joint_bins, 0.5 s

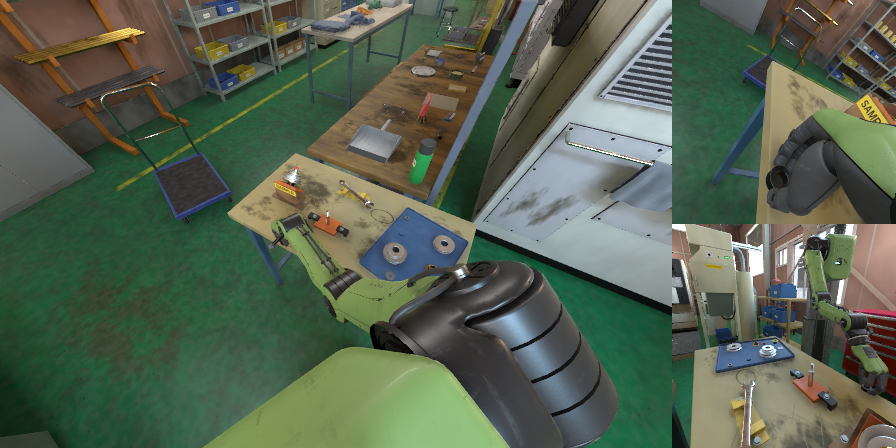R joints 25 -4 59 -47 -5, 624 -113 866, 0 0 -100, 100 10 0, 25, tips 15 25 124, 23 65 126, 6 66 126, -10 40 65. Torso joints 868. Base. Head -32 54. Camera 112 -39 1614, 50 -31 -80, -53 -85 0

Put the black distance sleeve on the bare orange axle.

128 128 181 74 127 26 128 130 128 127 126 128 127 126 127 128 128 125 128 128 128 128 128 128
